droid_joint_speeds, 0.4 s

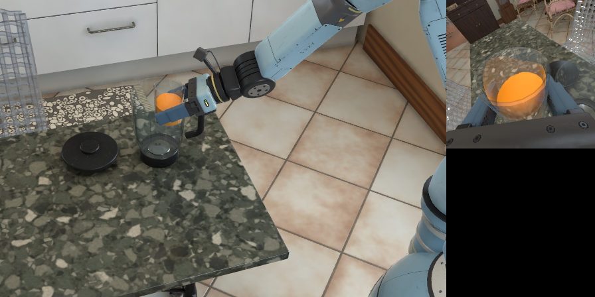R joints -67 25 -10 121 146 35 35, 485 648 1002, 21 88 -42, 94 -31 -17, 70. Camera -641 964 1971, 68 -28 -68, -34 -94 6

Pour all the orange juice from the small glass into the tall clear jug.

[0.00, 0.00, -0.02, 0.00, 0.04, -0.01, -0.01, 0.36]
